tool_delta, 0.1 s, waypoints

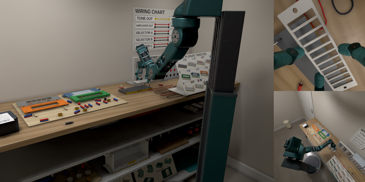R 63 414 1650, 0 100 -1, -41 0 -91, 61, tips 0 -37 151, 38 22 153, -31 18 151. Base. Camera 503, 1 29 96, 100 -2 0

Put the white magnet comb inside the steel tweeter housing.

R486504508500500500485t500505499i487492497m506496499 B500500500
